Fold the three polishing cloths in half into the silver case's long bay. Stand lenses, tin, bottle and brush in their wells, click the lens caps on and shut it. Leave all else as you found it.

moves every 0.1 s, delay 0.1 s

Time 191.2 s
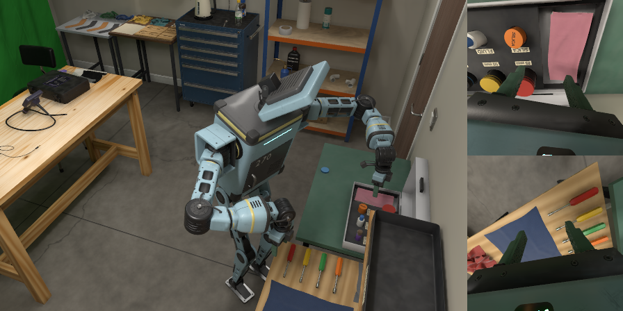C539 R548806478500600500559500581070e473742464 L673815568507600494562500579070e662745647

L488503531500516500500
L487505531500517501500
L488506531501517501500
L488506531501517500500
L487506530500517500500
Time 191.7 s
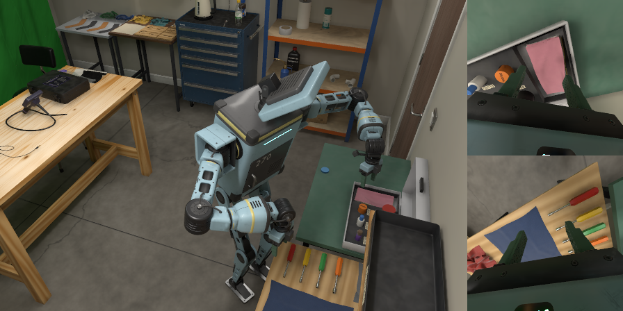C539 R548806479500600500559500581070e473742464 L666817585505600493583500556067e657744664

L486507530500518500500
L487508529500518500497
L486508528500517500500
L485508528500517500500
L483507527501517500500
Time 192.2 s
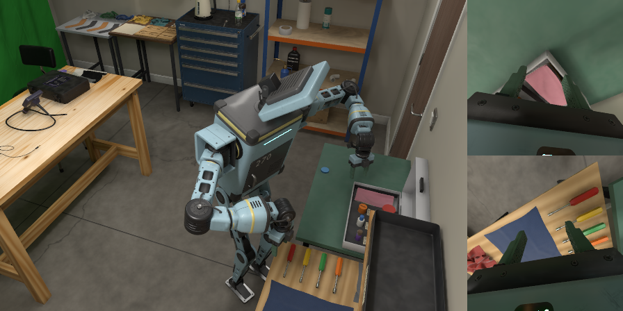C539 R548806479500600500559500581070e473742464 L659820601503600492596500527064e649742679

L482507527501517501500
L481507526500517501500
L481507525500517500500e481496520
L480507524500516500500e480497520
L479506524500516500500
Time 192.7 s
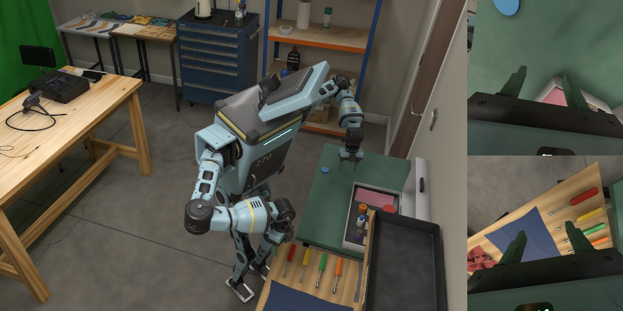C539 R548806478500600500559500581070e473742464 L649824615499600492600500495064e639739690

L479506523500515500500
L479507522501515500500
L480507520501514500500
L482508519500513500500
L483509518500512501500
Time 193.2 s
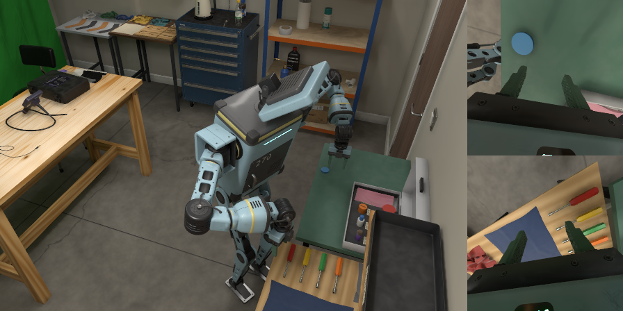C539 R548806478500600500559500581070e473742464 L638828627497600492595500467064e629735698

L483510517500512501500e489495507
L484514514500510500500e493498505
L487516512500507500500
L492511507500504500500
hold
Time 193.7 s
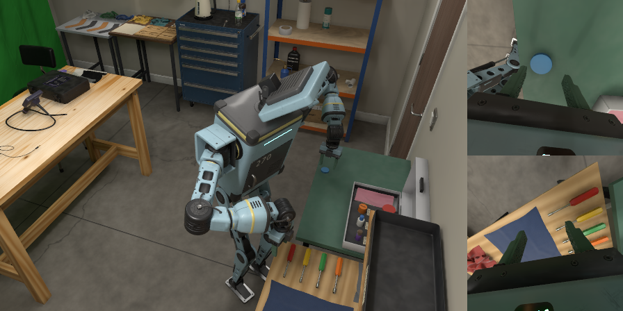C539 R548806479500600500559500581070e473742464 L629834635495600493586500450064e625733701

hold
L500500500
L500501500500500500497
L500504501
L500508502
L499511502
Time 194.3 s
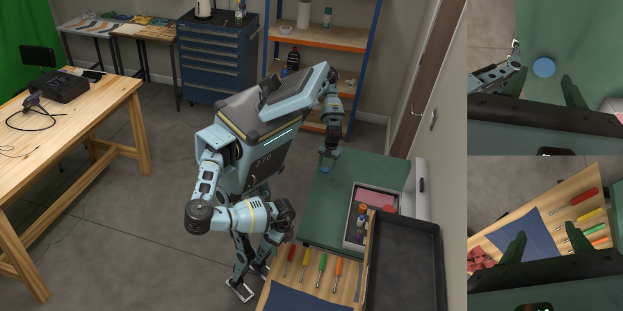C539 R548806478500600500559500581070e473742464 L628836636496600492586500449061e626733700

L499512502
L500511501
L500510500
hold
hold
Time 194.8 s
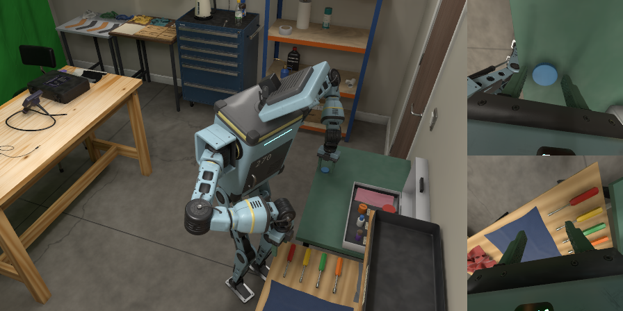C539 R548806479500600500559500581070e473742464 L628841637495600492586500449061e629735698

L500500500
hold
hold
L500500500501500500491
hold
L500500500500500500491
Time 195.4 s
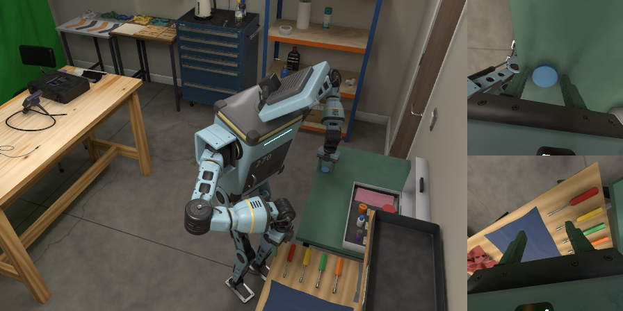C539 R548806478500600500559500581070e473742464 L628842637495600493586501449052e630735697

L500500500500500500491
L500500500500500500491
L500500500500500500491
hold
hold
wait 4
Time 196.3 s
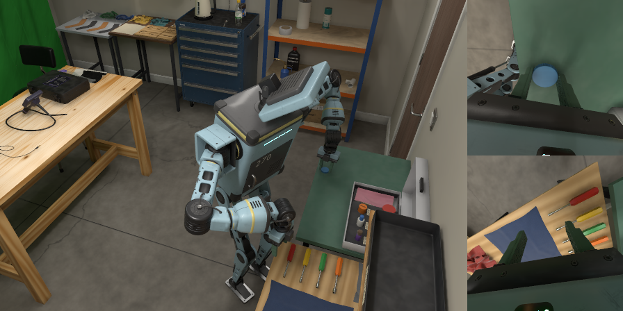C539 R548806478500600500559500581070e473742464 L628842637495600493586500449043e630735698

L503490497500498500500
L507480494500496500500
L510479491500494500500
L511483488500491500500e497502503
L513485484500489500500
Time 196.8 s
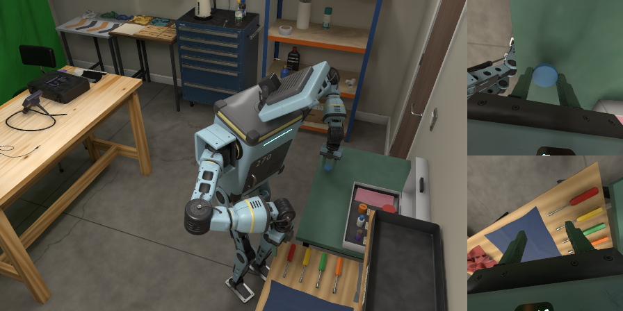C539 R548806479500600500559500581070e473742464 L631835634496600493589501455043e628734699

L515486480500488500500
L515488476500488500500
L516488471499487500500
L516489469500486500500
L516489467500486500500
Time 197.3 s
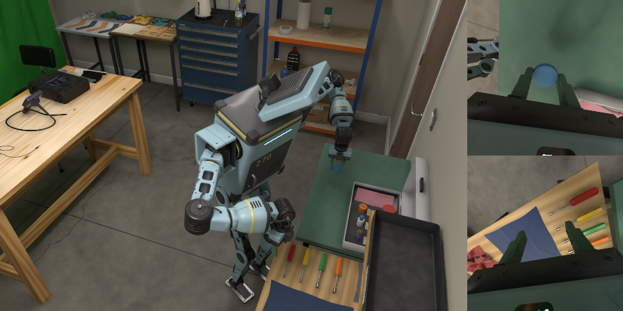C539 R548806478500600500559500581070e473742464 L639828621498600492597500477043e633737695

L515490467500486499500
L514490468499485499500
L513490469499485500500
L512489470500485500500
L510490470500484500500
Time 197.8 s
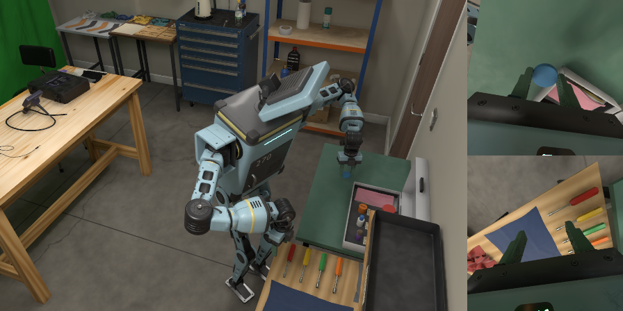C539 R548806479500600500559500581070e473742464 L648822603501600492600500507043e647742680

L509490470500484500500
L509490469499484500500
L508491469499483500500e516500471
L507492469500483500500
L508492467500483499500
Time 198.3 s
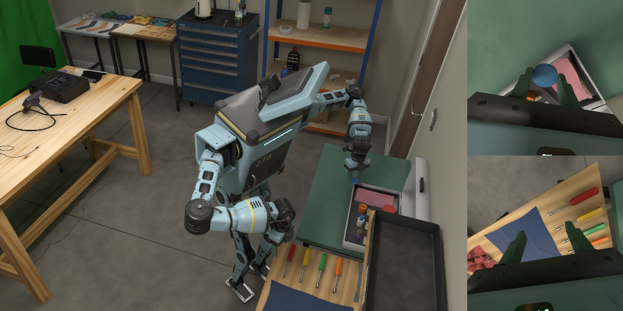C539 R548806479500600500559500581070e473742464 L652817588503600492594500534043e655744669

L508494465500483500500
L508496465500484500500
L508497463500484500500
L508497461499484500500
L509497458499485500500
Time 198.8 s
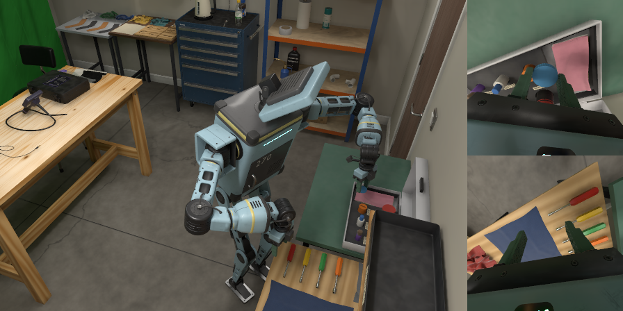C539 R548806479500600500559500581070e473742464 L657815567505600494577500563043e663745645

L509498457500485500500
L508499456500485500500
L507499457500486499500e499500456
L507499457499486499500e497499457
L507498457499486500500e495500458
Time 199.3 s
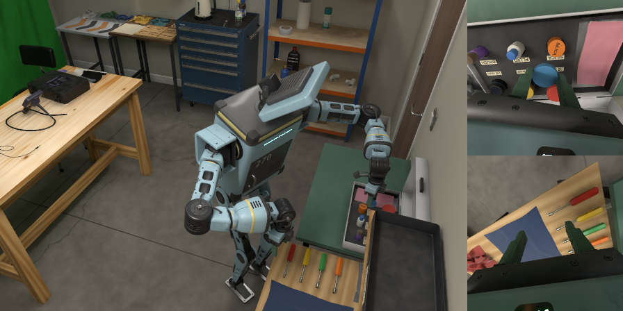C539 R548806478500600500559500581070e473742464 L661814546507600496560499580043e664746626

L506501460500488500500
L506499461500489499500
L505500462499492500500
L505502463499494500500
L504504464500495500500
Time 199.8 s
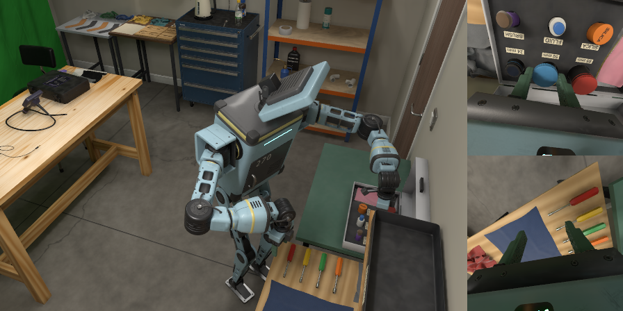C539 R548806478500600500559500581070e473742464 L664814524507600497543500591043e660747604

L504506466500496499500
L503506470500496499500
L503507474499497500500
L503512479499498500500
L504516483
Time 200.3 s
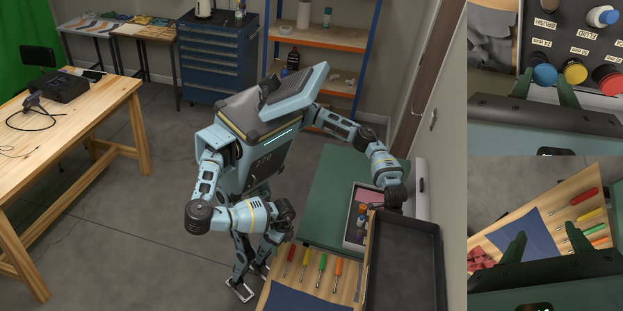C539 R548806478500600500559500581070e473742464 L667817508508600497536500593043e651750586

L502511490
hold
hold
L500500501
L500502500
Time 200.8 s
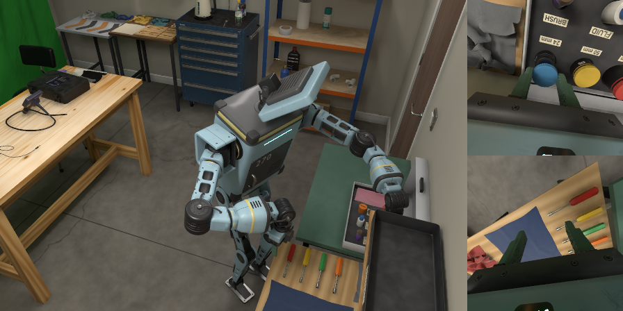C539 R548806479500600500559500581070e473742464 L667821505508600497535500594043e647753581

L500507500
L500512500
L500514500e496504496
L500513500e496503496
L500508500e498503498
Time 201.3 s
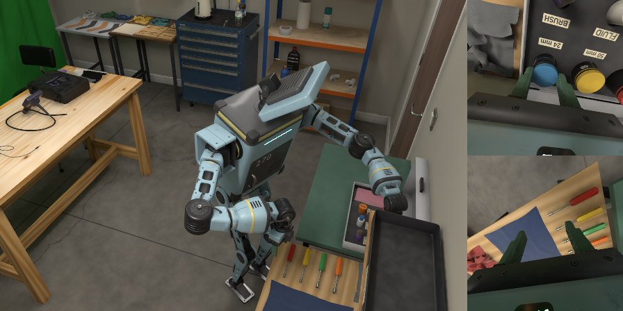C539 R548806478500600500559500581070e473742464 L667826505508600497536500593043e646755580

L500506500e499503499
L500502500500500500500
L500500500
hold
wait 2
L500502500
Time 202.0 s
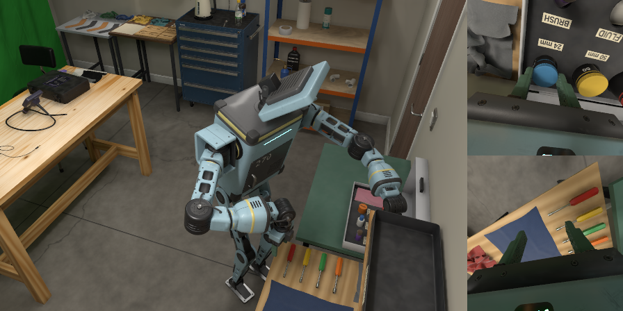C539 R548806478500600500559500581070e473742464 L667828505508600497535500594043e645755579

hold
L500503500
hold
L500503500
L500503500
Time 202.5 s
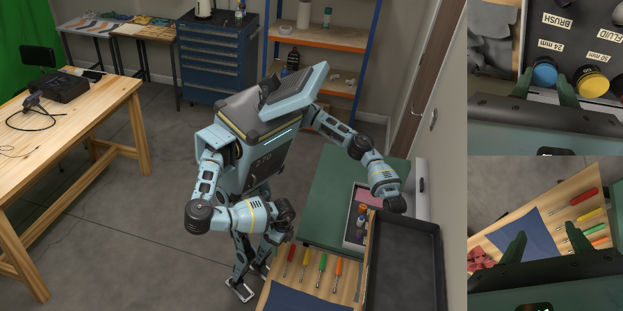C539 R548806478500600500559500581070e473742464 L667829505508600497535500594043e645756579

L500503500
L500502500
L500502500
L500503500
L500504500
L500500500
hold
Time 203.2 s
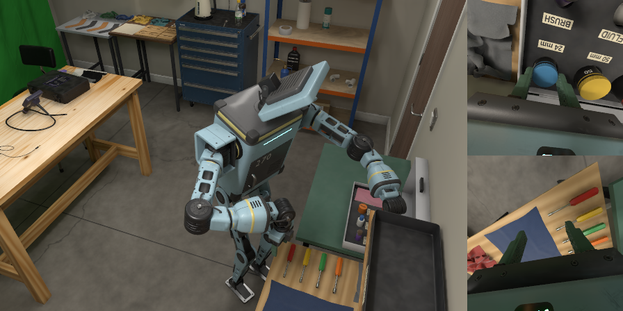C539 R548806479500600500559500581070e473742464 L667830505508600497535500594043e644757579

hold
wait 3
L500501500
L500504500
L500507500
L500508501
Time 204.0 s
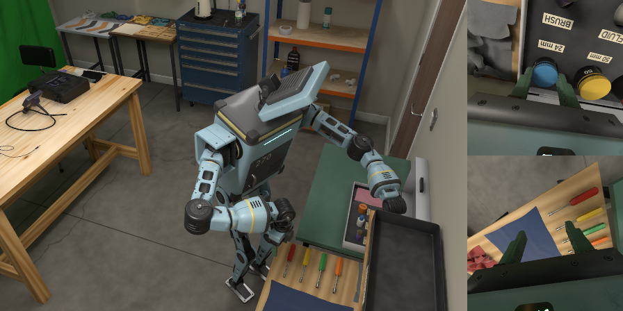C539 R548806479500600500559500581070e473742464 L667830505508600497535500594043e644757579

L500510501
hold
L500510501
hold
L500511501
L500510501
hold
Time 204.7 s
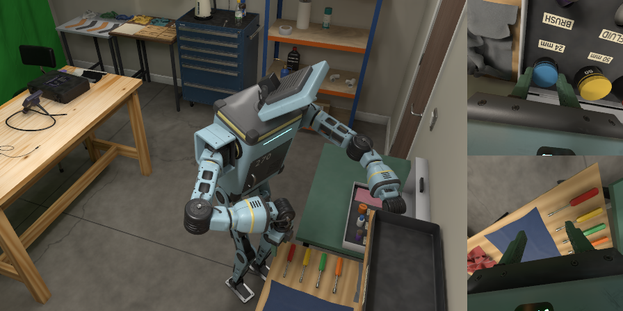C539 R548807479500600500559500581070e473742464 L667830505508600497535500594043e644757578

hold
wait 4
L500506501
L500502501
L500499501
L500496500
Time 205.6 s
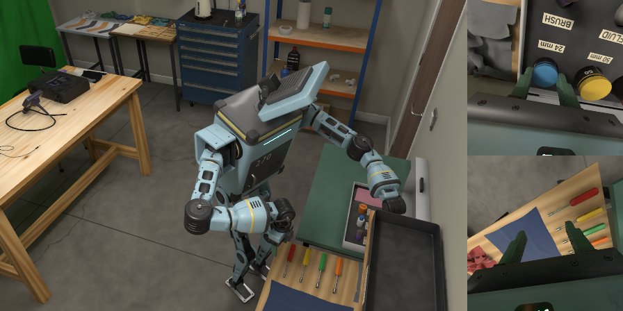C539 R548806478500600500559500581070e473742464 L667830505508600497535500594043e644757579

L500496500
hold
hold
hold
hold
L500503500
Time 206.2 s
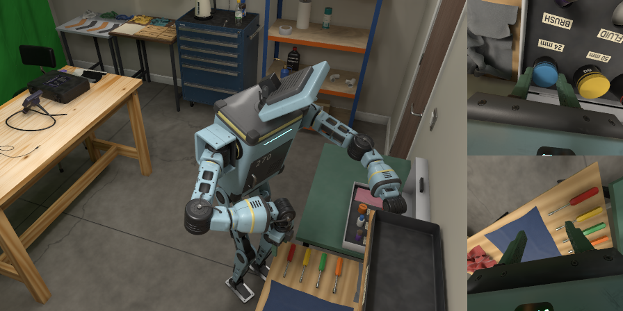C539 R548806478500600500559500581070e473742464 L667829505508600497535500594043e645756579

L500505500
hold
L500501500500500500515
hold
hold
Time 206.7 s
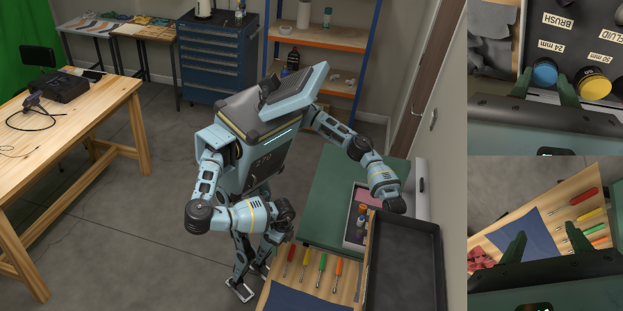C539 R548806478500600500559500581070e473742464 L667830505508600497535500593052e644757579

L500501501
hold
hold
hold
hold
L499490500
